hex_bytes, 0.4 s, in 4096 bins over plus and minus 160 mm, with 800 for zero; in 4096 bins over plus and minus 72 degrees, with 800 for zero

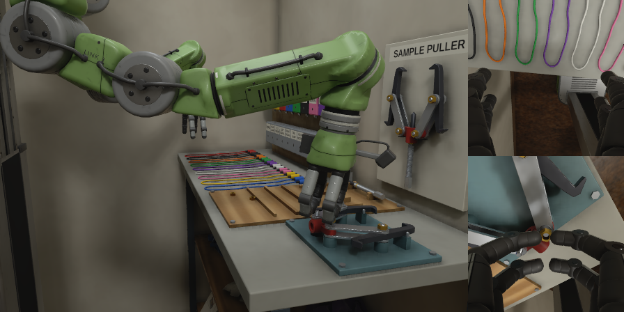R 142 211 567, -14 99 6, -45 0 -89, 9, tips 18 -12 131, 18 13 131, -18 11 130, -18 -11 130. L -137 140 1200, 0 100 0, 31 0 -95, 126, tips 18 74 147, 18 -74 147, -18 -74 147, -18 74 147. Base. Camera 259, 0 18 98, 100 1 0

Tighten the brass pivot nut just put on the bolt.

8407647F48BD804CC3FFF80081C7EC8007DD7EC8007DF7EE8008197EE7FE7FB801800800800000800800800800800800800800800800800800800800800
